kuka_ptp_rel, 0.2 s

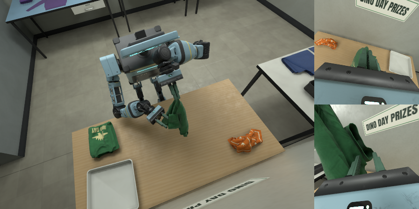R joints 70 12 -35 113 2 -44 -149, 630 -28 357, 87 46 17, 47 -88 -1, 36. L joints 151 13 -77 83 -113 97 68, 587 37 536, 82 4 -57, 5 -100 0, 4. Torso joints 393. Base. Camera 917 -139 1131, -48 11 -87, 34 94 -7

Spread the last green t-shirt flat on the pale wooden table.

R: PTP_REL {A1 0.15, A2 0.99, A3 0.28, A4 -0.10, A5 0.90, A6 0.54, A7 0.06}
R: GRIP(59.5)
L: GRIP(6.5)
